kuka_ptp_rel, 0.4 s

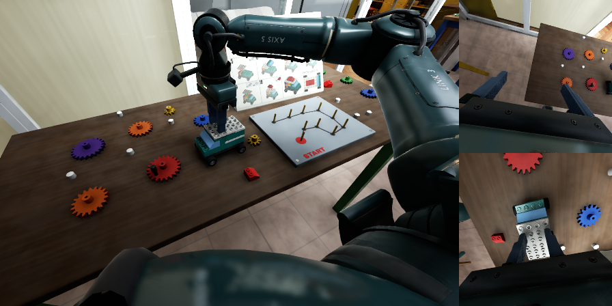R joints 103 41 -95 98 -80 91 -39, 474 -179 102, 1 1 -100, 100 9 1, 36. L joints 16 106 29 111 107 -94 28, 368 402 341, 56 1 -83, 0 -100 -1, 110. Torso joints 229. Base. Head -26 46. Camera 101 -35 398, 63 -30 -72, -44 -90 0

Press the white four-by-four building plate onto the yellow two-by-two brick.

R: PTP_REL {A1 -2.29, A2 0.02, A3 -0.89, A4 -0.12, A5 -1.83, A6 -2.08, A7 -0.27}
R: GRIP(36.6)
L: PTP_REL {A1 -0.76, A2 0.76, A3 0.05, A4 -0.36, A5 0.31, A6 0.68, A7 -0.10}
SET_torso({t1 -0.8})
SET_base({forward -0.3, left -0.1, turn_left 0.00})
